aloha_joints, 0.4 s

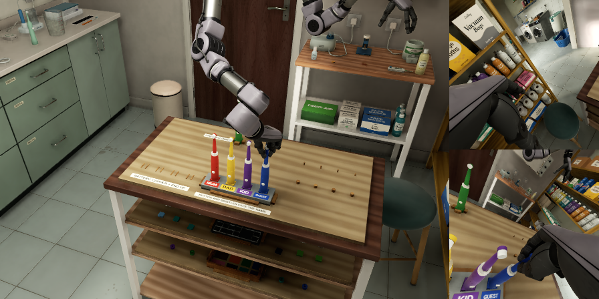R joints 21 36 60 76 -93 -102, 443 -454 202, 4 10 -99, 12 99 10, 2, tips 14 39 124, 21 56 125, 5 58 126, -12 43 56, -28 40 51. L joints 24 2 120 2 -107 1, 520 279 461, 0 0 -100, -100 0 0, 96, tips 15 12 123, 26 -105 124, 5 -106 125, -16 -106 122, -40 -102 103. Torso joints 781. Base. Camera 1024 -1324 953, -54 61 -58, 75 66 0
[0.423, 0.037, 2.091, 0.037, -1.868, 0.019, 1.00, 0.015, 0.012, 0.123, 0.026, -0.105, 0.124, 0.005, -0.106, 0.125, -0.016, -0.106, 0.122, -0.040, -0.102, 0.103, 0.363, 0.634, 1.042, 1.327, -1.618, -1.778, 0.02, 0.014, 0.039, 0.124, 0.021, 0.056, 0.125, 0.005, 0.058, 0.126, -0.012, 0.043, 0.056, -0.028, 0.040, 0.051, 0.781, 0.000, 0.000, 0.000]

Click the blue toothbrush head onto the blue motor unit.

[0.423, 0.037, 2.091, 0.037, -1.868, 0.019, 1.00, 0.015, 0.012, 0.123, 0.026, -0.105, 0.124, 0.005, -0.106, 0.125, -0.016, -0.106, 0.122, -0.040, -0.102, 0.103, 0.364, 0.634, 1.043, 1.327, -1.618, -1.777, 0.17, 0.014, 0.031, 0.124, 0.022, 0.065, 0.125, 0.005, 0.066, 0.126, -0.012, 0.042, 0.058, -0.028, 0.040, 0.053, 0.781, 0.000, 0.000, 0.000]
